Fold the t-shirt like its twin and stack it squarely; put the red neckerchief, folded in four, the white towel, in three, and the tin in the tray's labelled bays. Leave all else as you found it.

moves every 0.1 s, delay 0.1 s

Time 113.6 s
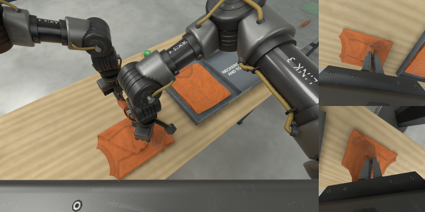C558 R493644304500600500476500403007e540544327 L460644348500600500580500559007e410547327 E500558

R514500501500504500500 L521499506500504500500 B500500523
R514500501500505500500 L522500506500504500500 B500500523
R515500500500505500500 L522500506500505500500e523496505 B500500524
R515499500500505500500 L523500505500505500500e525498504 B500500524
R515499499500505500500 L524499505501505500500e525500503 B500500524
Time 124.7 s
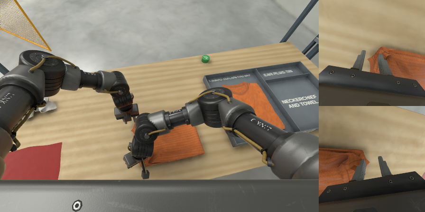C558 R474689288476597494419477447036e546604312 L462690342500600500598500521036e419580324 E500558

R502488500 L500487500
R501490500 L500489500
R501493500e498493504 L500491500
R501494500 L500494499
L500497500
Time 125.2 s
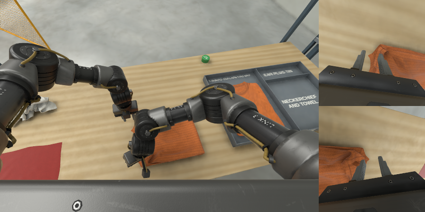C558 R474684288476597494419477447036e546600315 L462684342500600500598500521036e418576325 E500558

L500499500
hold
hold
R503499501501501499503 L503499500500500500503
R506498502501501497510 L507498501500500500510
R510497503501502496500 L511496502
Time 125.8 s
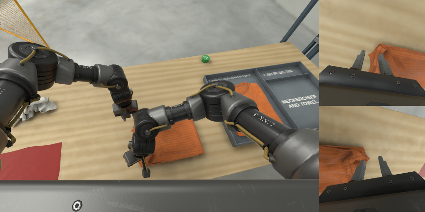C558 R476683289479598496418480447046e546600315 L464684343500600499598500521046e419576325 E500558

R513496504501502495509 L514495502501499500509
R517495506501503493500 L518494502
R519494507501503492510 L520494503500500501510
R520493507501504492500 L522493503
R520493506501504492506 L521493503500500500506
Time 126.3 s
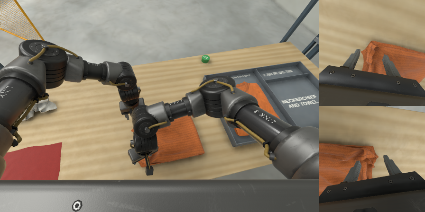C558 R484681292489599498413490451065e545596317 L473681344500600500598500522065e427575327 E500558

R518494506501503492500e494487505 L519494503
R514495505501502493504e493486506 L516495502500500500504
R511496504501502495500e494490504 L512496502
R508497502501501496500e497494502 L509497501
R505499501
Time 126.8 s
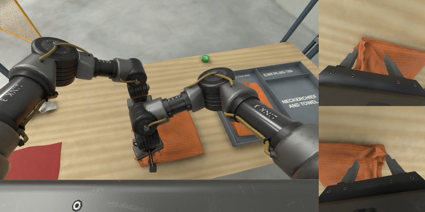C558 R492678294500600500411500455075e543591319 L480678345500600500598500522075e434574328 E500558

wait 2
L500500500
hold
R501500501500500500494
R502502504500499500500e502496503
R504504507500498500481e504494504
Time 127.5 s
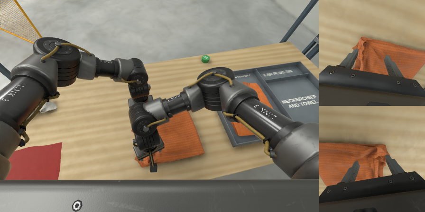C558 R492679295500600500411501455075e543591319 L481678345500600500598500522075e434575328 E500558

R505506510500497500500
R507507512500495500483
R509509515500494500500
R510510517500494501479
R510510517500494501500
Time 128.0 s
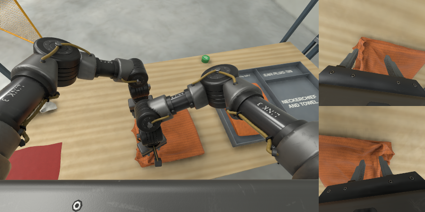C558 R496682301501600500415501448032e548590321 L481679345500600500598500522075e434575328 E500558

R510511516499494500482
R509511516500494500500
R506513512500495500500
R502517508
R499518505
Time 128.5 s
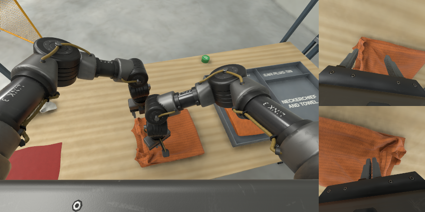C558 R500690309500600499420500440004e552592320 L481679345500600500598500522075e434575328 E500558

R498516503
R498514501
R498511500
R499506501500500500497
R499502500e498499501
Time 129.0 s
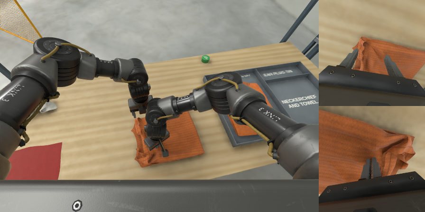C558 R499696310500600500420500440004e551596318 L481678345500600500598500522075e434575328 E500558

Re498497502
R499500500500500500507
R500500500
hold
hold
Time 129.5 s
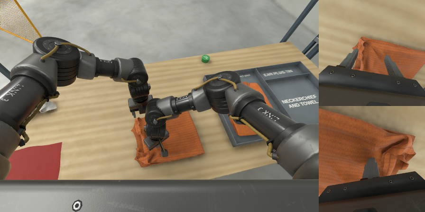C558 R499696310500600499420500440004e550595319 L481678345500600500598500522075e434574328 E500558

hold
hold
R498500499
R495500499
R492500498
R491500498501499500500
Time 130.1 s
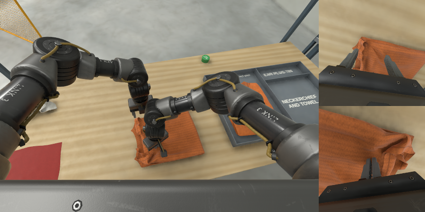C558 R497696310500600499420500440004e548595318 L481678345500600500598500522075e434574328 E500558

R488500497
R486500496
R485500496
R484499496500500501500
R484499497500500502500
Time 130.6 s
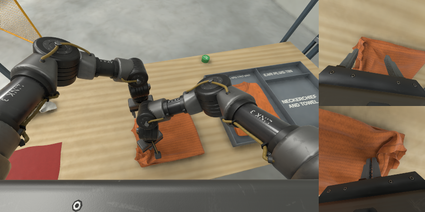C558 R490696308500600500421500439004e542596316 L481678345500600500598500522075e434574328 E500558

R484500497500500504500
R484500496499500505500
R485499496499500504500
R485499497499500504500
R484500496499500505500
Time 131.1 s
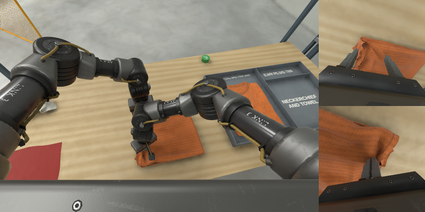C558 R482696306493600499421494439004e540597314 L481678345500600500598500522075e434574328 E500558

R484499496499500505500e496500498
R485498496499500504500e495498499
R490495496500500503500
R495493495500500502500
R500490495
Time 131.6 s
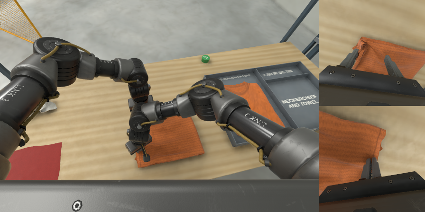C558 R476694304487599498422488439004e539597314 L481678345500600500598500522075e434574328 E500558

R503488495
R504487494
R505487494
R504488495
R504490496
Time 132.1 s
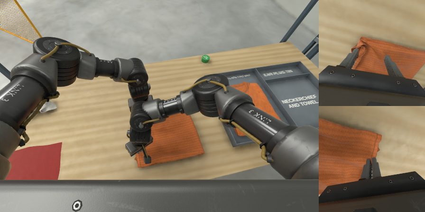C558 R477688301486599498422488439004e541595317 L481678345500600500598500522075e434574328 E500558

R502493497
R502495498
hold
R500499499
hold
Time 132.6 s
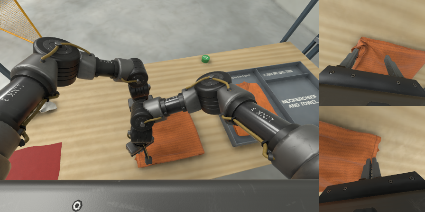C558 R478686300487599498422488439004e542594317 L481678345500600500598500522075e434574328 E500558

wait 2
R502500499500500500505 L499502498
R505500498500501499515 L498505497
R508500497500502497500 L496508495
R509500496500503497514 L495510494
R511500495501504496500 L494513492
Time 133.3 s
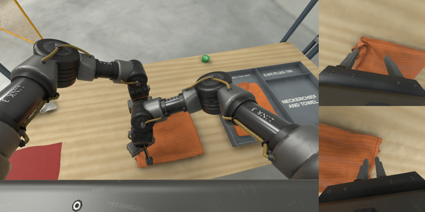C558 R480686299489599498420490441026e542594317 L480681344500600500598500522075e432577327 E500558

R513500495501505495514 L494515491
R515500494500504494500e497498500 L494516490
R515499494500504495514e497498500 L493516491
R513499494501504496500e499499500 L494517492
R512500495501504496510 L495517494
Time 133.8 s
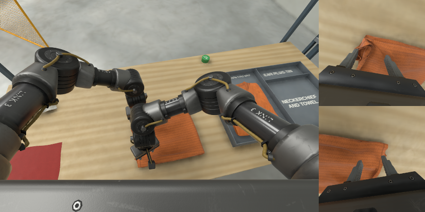C558 R488686297497600500415497447060e542594317 L476689339500600500598500522075e430582325 E500558

R510500495500504498500 L496516496
R508500496499503499505 L497514498
R506500498 L499510499
R504500499500501500500 L500507499
R502500499 L500504500
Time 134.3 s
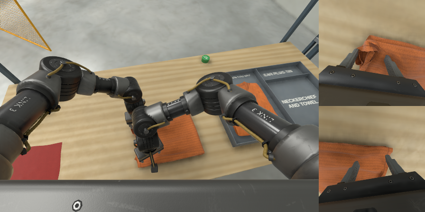C558 R492686295500600499413499451075e544595317 L475696337500600500598500522075e431587323 E500558

hold
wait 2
L500500500
L499500500
L496500499
L493500498
